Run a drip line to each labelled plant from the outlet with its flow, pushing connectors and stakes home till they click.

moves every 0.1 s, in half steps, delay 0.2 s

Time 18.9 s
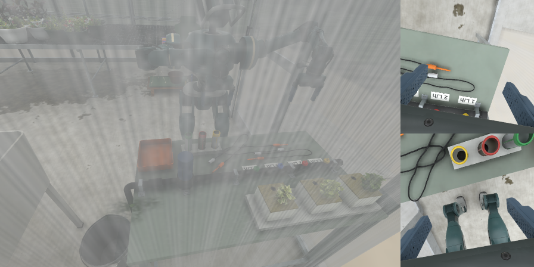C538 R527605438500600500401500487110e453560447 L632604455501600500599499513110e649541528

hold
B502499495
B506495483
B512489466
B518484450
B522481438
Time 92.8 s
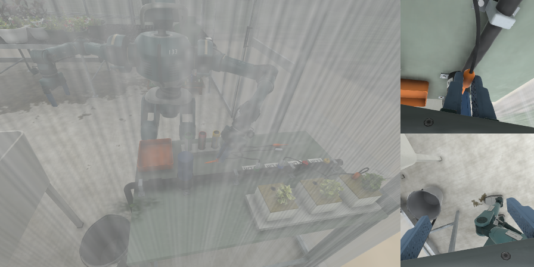C538 R330627468500600500499500600110e338581542 L530633382458586471530482406013e586577465

L578422493516526450500
L592440491513526447500
L601460486510526443500
L604474483509526441500
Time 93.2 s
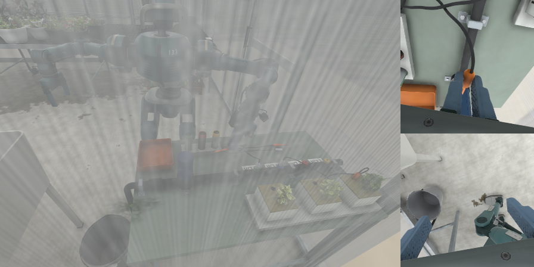C538 R330627468500600500499500600110e338581542 L538617381474595482515485402013e582569459

L605484481505526441500
L606490480502526442500e489478491
L608494479498526440500
L607494476494526440500
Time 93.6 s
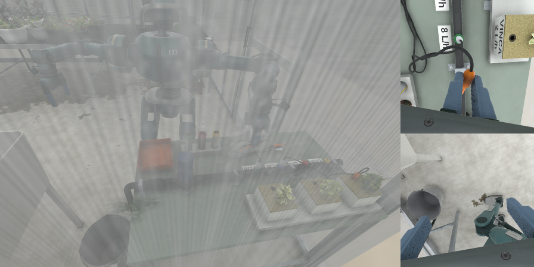C538 R330627468500600500499500600110e338581542 L562608378515598490489492401013e578563453

L607498476489524442500
L611500473486524443500
L614506470483524444500
L616512467480522447500
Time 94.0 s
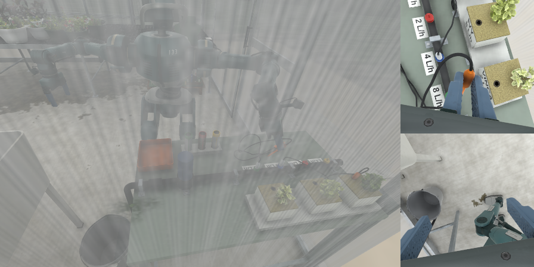C538 R330627468500600500499500600110e338581542 L584607373551584481469498405013e578562455

L611522469480520456500
L601528471484516468500e511524509
L577532475490508482500e501518498
L552532482e494512489
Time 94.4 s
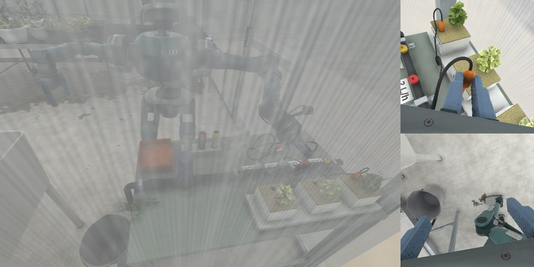C538 R330627468500600500499500600110e338581542 L608609367573557463454500411013e582567460

L525522489
L508508497
hold
hold
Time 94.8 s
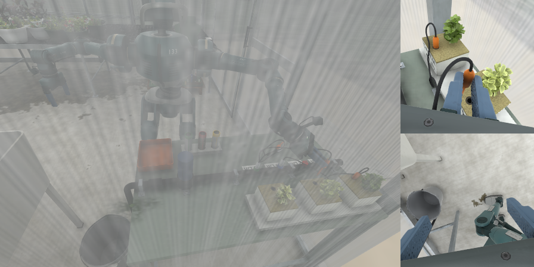C538 R330627468500600500499500600110e338580542 L619615363576550458451501413013e582569458

hold
hold
hold
hold
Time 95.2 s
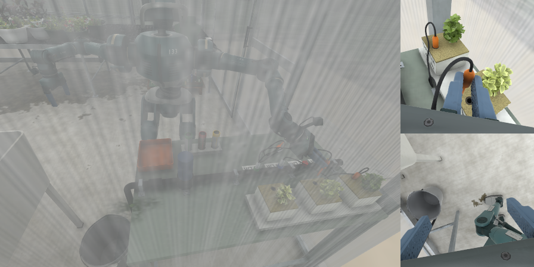C538 R330627468500600500499500600110e338580542 L620615363576550458451500413013e582569458

hold
hold
hold
hold
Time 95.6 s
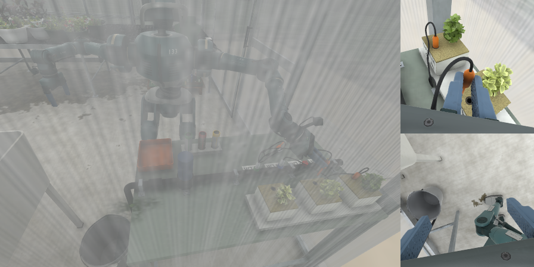C538 R330627468500600500499500600110e338580542 L620615363576550458451500413013e582569458

hold
hold
hold
hold
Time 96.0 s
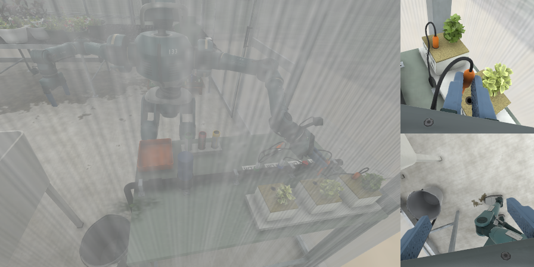C538 R330627468500600500499500600110e338580542 L620615363576550458451500413013e582569458

hold
hold
hold
hold
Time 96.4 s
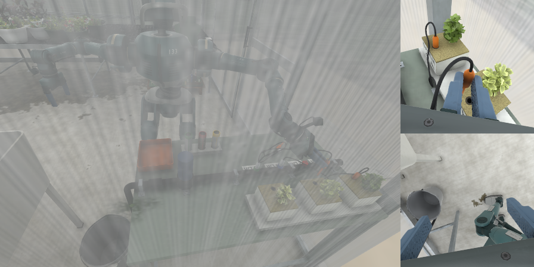C538 R330627468500600500499500600110e338580542 L620615363576550458451500413013e582569458

hold
L492504483498500499500
L485508471
L486512472499500497500
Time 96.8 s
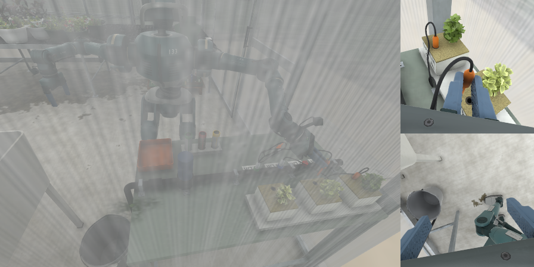C538 R330627468500600500499500600110e338580542 L620615363576550458451500413013e582569458

L494512484
L498514495
L498516499
L500518500
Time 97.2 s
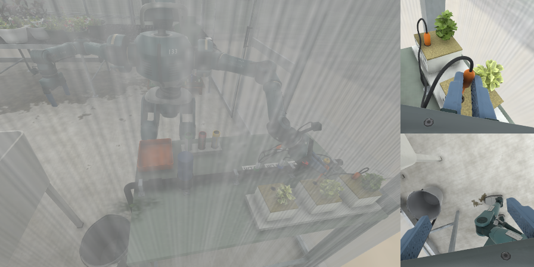C538 R330627468500600500499500600110e338580542 L618617358576548457451500413013e579571453

L500518500
L500512500
hold
hold
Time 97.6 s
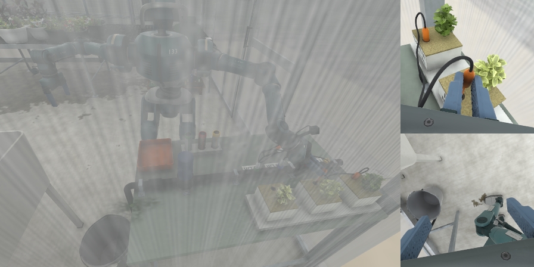C538 R330627468500600500499500600110e338580542 L617620358576548457451500413013e578572453

L500512500
L500526500
L500534500
L500534500
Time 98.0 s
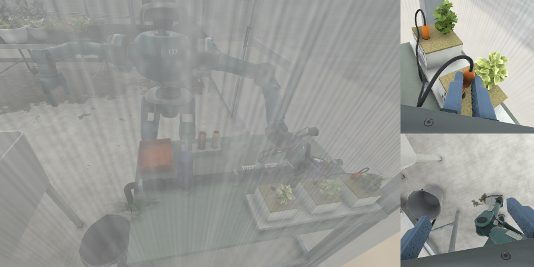C538 R330627468500600500499500600110e338580542 L617622358576548457451500413013e578573452

L498538499
L498542499
L500548500
L501556498504502506500
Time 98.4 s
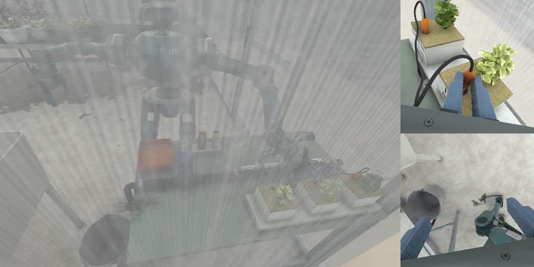C538 R329627468500600500499500600110e338580542 L617627358577546457452500412013e577575451

L501550498
L500542500
hold
L498530499
